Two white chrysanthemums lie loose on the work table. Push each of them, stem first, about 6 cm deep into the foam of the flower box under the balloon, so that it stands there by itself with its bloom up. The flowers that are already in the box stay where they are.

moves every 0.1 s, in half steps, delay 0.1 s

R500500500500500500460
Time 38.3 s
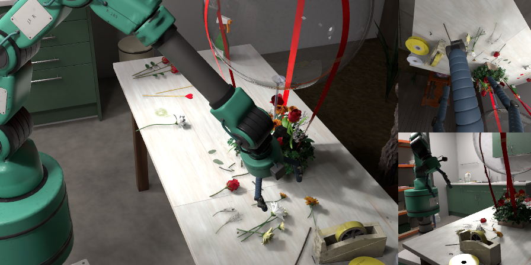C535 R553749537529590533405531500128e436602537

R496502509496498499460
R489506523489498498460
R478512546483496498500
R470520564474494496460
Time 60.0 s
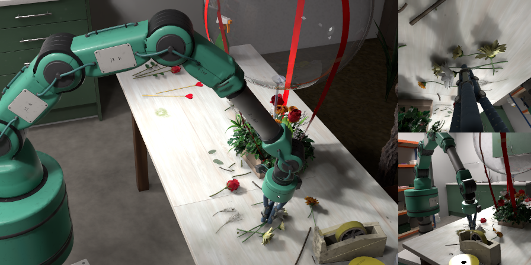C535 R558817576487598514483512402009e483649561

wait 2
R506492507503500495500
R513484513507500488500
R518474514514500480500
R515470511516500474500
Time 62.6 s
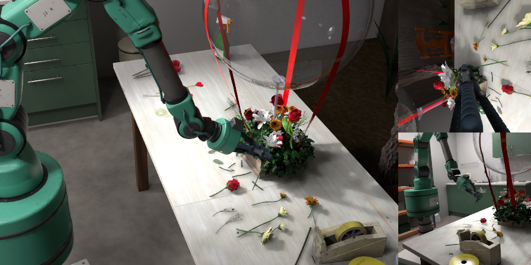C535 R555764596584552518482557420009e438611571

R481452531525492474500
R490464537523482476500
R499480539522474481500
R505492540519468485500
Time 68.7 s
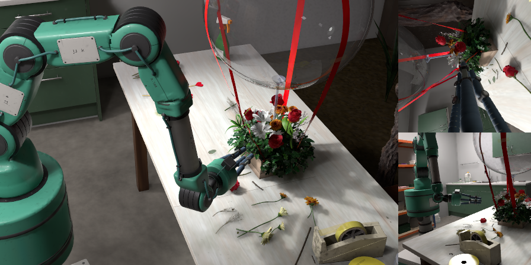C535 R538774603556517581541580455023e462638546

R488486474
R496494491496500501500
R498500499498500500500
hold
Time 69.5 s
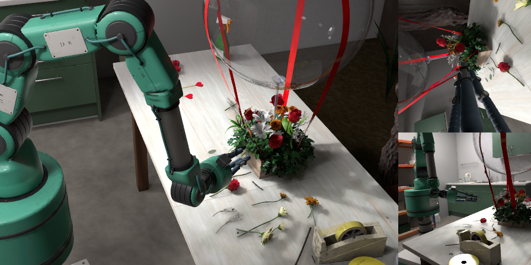C535 R537772600557521579538579452023e459634545

hold
hold
hold
hold
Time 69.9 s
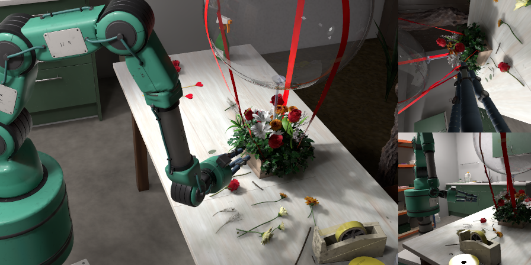C535 R537772599557521579538579452023e459634545

hold
hold
hold
hold
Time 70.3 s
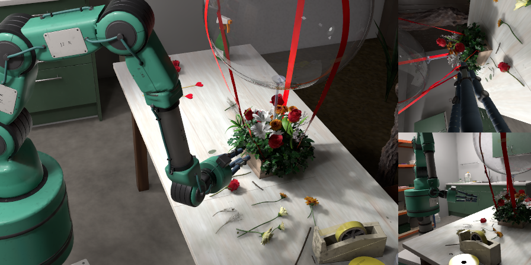C535 R537772600557521579538579452023e459634545

done
